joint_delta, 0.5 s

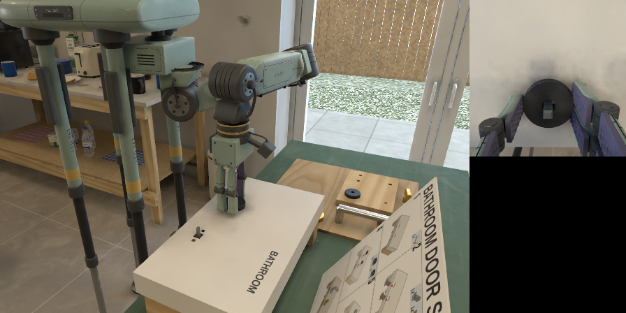R joints -8 109 80 111 69 92 -96, 503 -344 135, 0 0 -100, -15 -99 0, 47. Torso joints 591. Base. Camera 710 -949 529, -29 86 -42, 95 32 -1

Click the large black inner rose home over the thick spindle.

R501495510504506493498488 T499
